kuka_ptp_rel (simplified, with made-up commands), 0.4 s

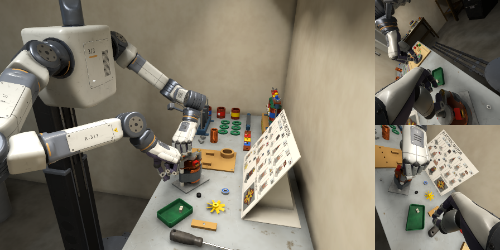R joints 34 64 -57 127 43 -57 32, 442 -202 178, -2 -1 -100, 86 50 -2, 0, tips 13 38 123, 19 48 125, 7 44 68, -10 41 61, -21 40 55. L joints 43 24 -61 99 73 -71 -48, 439 -18 145, 6 -2 -100, 25 97 0, 7, tips 18 -31 106, 18 -63 108, 6 -43 74, -10 -40 66, -21 -39 59. Torso joints 904. Base. Camera 668 -846 644, -22 89 -39, 97 24 -1

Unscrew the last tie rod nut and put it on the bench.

L: PTP_REL {A1 -0.25, A2 -0.06, A3 -0.11, A4 -0.30, A5 -0.16, A6 0.26, A7 -0.30}
L: GRIP(7.5)
